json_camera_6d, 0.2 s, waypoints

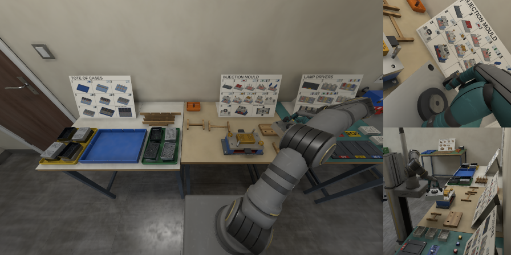R 511 -10 632, 0 67 74, -30 -71 64, 38, tips 15 6 107, 13 78 107, 5 37 63. Base. Head 0 48. Camera 675, 0 -67 -74
{"arm": {"position": [0.511, -0.010, 0.632], "rotation": [-0.954, 0.224, -0.197, -0.298, -0.709, 0.638], "gripper": 0.038, "thumb": [0.015, 0.006, 0.107], "index": [0.013, 0.078, 0.107], "middle": [0.005, 0.037, 0.063]}, "base": [0.000, 0.000, 0.000], "head": [0.000, 0.837]}

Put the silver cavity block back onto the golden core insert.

{"arm": {"position": [0.483, -0.013, 0.630], "rotation": [-0.888, 0.344, -0.305, -0.460, -0.660, 0.594], "gripper": 0.081, "thumb": [0.016, -0.037, 0.088], "index": [0.013, 0.117, 0.083], "middle": [0.005, 0.036, 0.062]}, "base": [0.000, 0.000, 0.000], "head": [0.002, 0.839]}
